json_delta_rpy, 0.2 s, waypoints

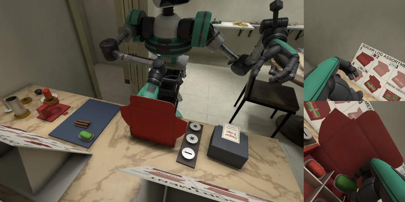R 591 64 97, 29 -22 -93, 95 16 26, 13, tips 15 27 124, 15 64 126, 7 45 63, -10 43 57, -22 42 51. L 516 429 312, 61 -50 -61, -64 -77 -1, 34, tips 15 -22 124, 24 -71 126, 6 -71 125, -10 -40 66, -21 -39 60. Base. Camera 994 242 512, -75 -27 -61, -34 94 0

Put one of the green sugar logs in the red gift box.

{"right": {"position": {"x": 0.0, "y": -0.3, "z": -0.1}, "rotation": {"roll": 0.3, "pitch": -0.1, "yaw": -0.4}, "grip": 0.00, "thumb": {"thumb_x": 0.7, "thumb_y": 5.9, "thumb_z": -0.8}, "index": {"index_x": 0.9, "index_y": -6.3, "index_z": -1.2}, "middle": {"middle_x": 0.0, "middle_y": -0.7, "middle_z": 2.6}, "ring": {"ring_x": 0.0, "ring_y": -1.0, "ring_z": 1.8}, "little": {"little_x": 1.1, "little_y": -1.0, "little_z": 1.8}}, "left": {"position": {"x": -0.5, "y": 0.0, "z": 0.5}, "rotation": {"roll": 0.3, "pitch": 0.3, "yaw": 0.0}, "grip": 0.35, "thumb": {"thumb_x": 0.1, "thumb_y": 0.2, "thumb_z": 0.0}, "index": {"index_x": 0.1, "index_y": 0.3, "index_z": -0.8}, "middle": {"middle_x": 0.8, "middle_y": 0.0, "middle_z": 0.8}, "ring": {"ring_x": -0.1, "ring_y": -0.1, "ring_z": -0.7}, "little": {"little_x": 0.4, "little_y": 0.0, "little_z": -0.7}}, "base": {"forward": -0.6, "left": -0.5, "turn_left": 0.0}}
